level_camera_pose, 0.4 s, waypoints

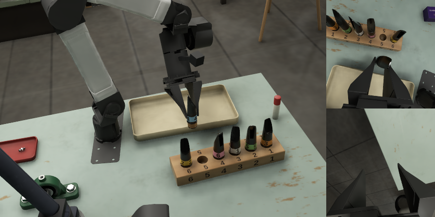R 144 565 156, 0 100 -1, -2 1 100, 75. L 10 591 695, 13 81 -57, -97 0 -23, 23. Camera 692, -6 64 77, 100 9 0
R536641289500600499498501600075 L503648424513581443403500477023

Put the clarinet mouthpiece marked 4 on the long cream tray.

L499652442514581443403500476019
